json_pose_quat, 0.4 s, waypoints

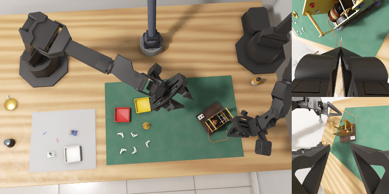R 308 95 188, 16 73 -66, 41 -66 -63, 42. L 423 260 86, 21 -52 -83, 14 85 -50, 0. Camera 530 -54 1071, -27 1 -96, 6 100 0
{"right": {"position": [0.308, 0.095, 0.188], "rotation": [0.379, -0.897, -0.165, -0.157], "gripper": 0.042}, "left": {"position": [0.423, 0.260, 0.086], "rotation": [0.123, 0.038, 0.955, -0.268], "gripper": 0.000}}

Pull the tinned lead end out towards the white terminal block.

{"right": {"position": [0.310, 0.135, 0.178], "rotation": [0.421, -0.884, -0.153, -0.132], "gripper": 0.028}, "left": {"position": [0.402, 0.251, 0.086], "rotation": [0.060, -0.175, 0.939, -0.289]}}
